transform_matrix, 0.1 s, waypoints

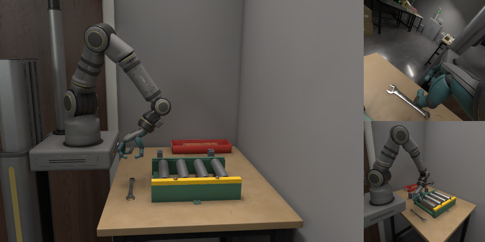R 252 -142 117, -1 -25 -97, -100 -4 2, 14, tips 14 21 91, 14 58 91, 6 37 62. Base. Camera 331 -1133 465, 10 97 -21, 100 -10 1
matrix: 0.040 -0.999 -0.007 0.252 -0.969 -0.037 -0.246 -0.142 0.245 0.017 -0.969 0.117; gripper: 0.014; thumb: 0.014 0.021 0.091; index: 0.014 0.058 0.091; middle: 0.006 0.037 0.062
base: 0.000 0.000 0.000

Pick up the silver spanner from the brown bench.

matrix: 0.028 -1.000 -0.010 0.250 -0.970 -0.025 -0.241 -0.142 0.241 0.017 -0.970 0.092; thumb: 0.014 0.020 0.090; index: 0.014 0.058 0.092
